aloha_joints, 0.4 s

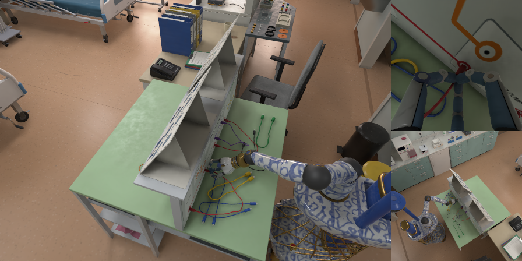R joints 126 -55 120 112 131 40 -12, 675 108 64, 75 16 -64, 22 -98 1, 0, tips 0 -8 134, 6 3 131, -6 7 135. Torso joints 466. Base. Camera 527 789 1185, 21 -62 -75, -95 -32 0
[2.204, -0.968, 2.093, 1.947, 2.285, 0.698, -0.214, 0.00, 0.000, -0.008, 0.134, 0.006, 0.003, 0.131, -0.006, 0.007, 0.135, 0.466, 0.000, 0.000, 0.000]

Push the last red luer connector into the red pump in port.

[2.186, -0.955, 2.076, 1.991, 2.289, 0.739, -0.251, 0.17, 0.000, -0.021, 0.132, 0.016, 0.009, 0.133, -0.018, 0.010, 0.133, 0.466, 0.000, 0.000, 0.000]
